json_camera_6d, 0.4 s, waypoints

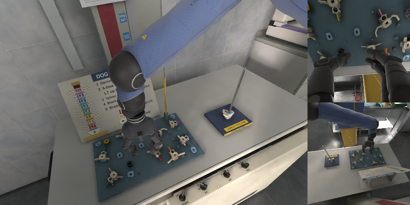R -38 182 600, 9 74 67, 97 -22 11, 38, tips 0 -31 177, 15 29 178, -15 29 178. Base. Camera 616, -9 -74 -67
{"arm": {"position": [-0.038, 0.182, 0.600], "rotation": [-0.223, -0.637, 0.738, 0.970, -0.218, 0.105], "gripper": 0.038, "thumb": [0.000, -0.031, 0.177], "index": [0.015, 0.029, 0.178], "middle": [-0.015, 0.029, 0.178]}, "base": [0.000, 0.000, 0.000]}

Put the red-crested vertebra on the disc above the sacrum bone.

{"arm": {"position": [-0.031, 0.173, 0.597], "rotation": [0.382, -0.644, 0.663, 0.919, 0.190, -0.345], "gripper": 0.038, "thumb": [0.000, -0.031, 0.176], "index": [0.015, 0.030, 0.178], "middle": [-0.015, 0.030, 0.178]}, "base": [0.000, 0.000, 0.000]}
